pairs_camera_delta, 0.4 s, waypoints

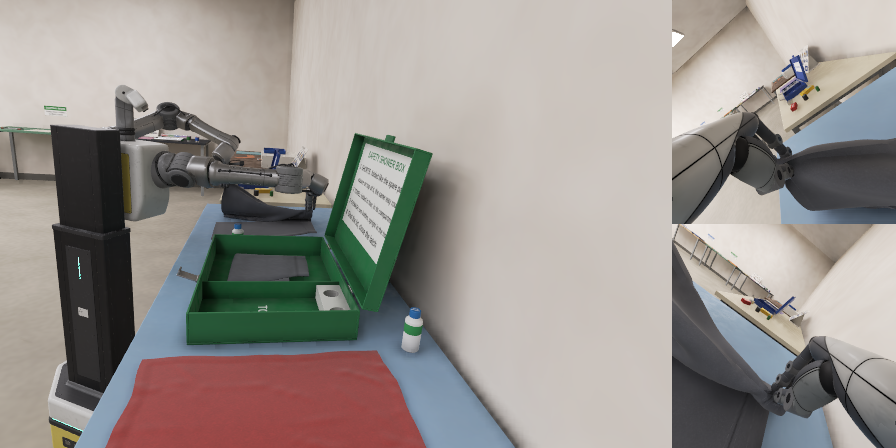R -138 -81 2005, -15 81 57, -15 -59 80, 0, tips 17 44 134, 26 55 136, 5 54 137, -11 51 131. L -543 -196 1988, -13 86 50, 19 52 -83, 0, tips 18 -46 132, 27 -59 137, 2 -53 134, -11 -49 131. Base. Camera 557, 8 -96 -26

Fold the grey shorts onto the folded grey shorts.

R: position x=-1 y=+0 z=+1 rotation rx=-0.7 ry=-0.1 rz=+0.0 thumb thumb_x=+6 thumb_y=+42 thumb_z=-25 index index_x=-7 index_y=-26 index_z=-14 middle middle_x=+0 middle_y=-16 middle_z=-9 ring ring_x=+0 ring_y=+1 ring_z=+0 | L: position x=+0 y=+0 z=+2 rotation rx=-0.5 ry=-0.1 rz=+0.0 thumb thumb_x=+5 thumb_y=-36 thumb_z=-21 index index_x=-8 index_y=+29 index_z=-15 middle middle_x=+3 middle_y=+11 middle_z=-6 ring ring_x=+0 ring_y=-2 ring_z=+1 | base forward=-41 left=-23 turn_left=-0.1
